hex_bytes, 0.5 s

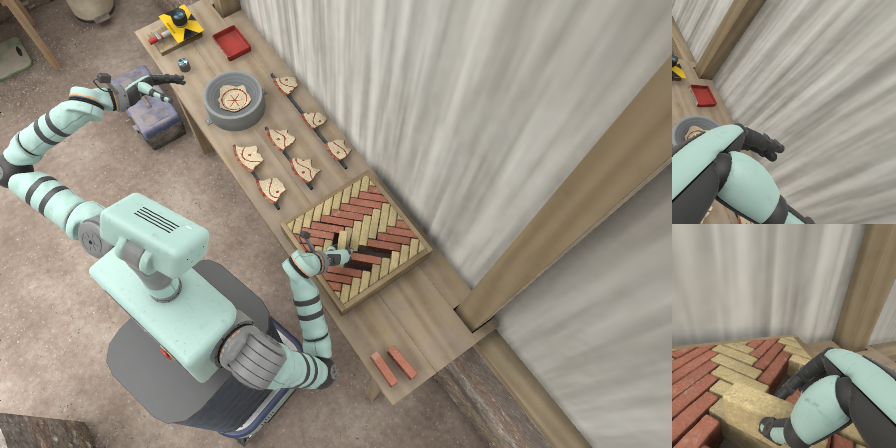R 12 1415 542, 8 78 61, 99 0 -13, 11, tips 13 23 104, 13 55 105, 6 37 53. L -395 1021 803, 99 10 -10, -6 -38 -92, 81, tips 13 10 103, 18 -89 104, 3 -89 105. Base. Camera 2343, 0 92 40, 100 0 0

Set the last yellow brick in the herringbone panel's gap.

8497278A97A07FB870FFF800800800800800800800800800801807804800800800000800800800800800800800800800800800800
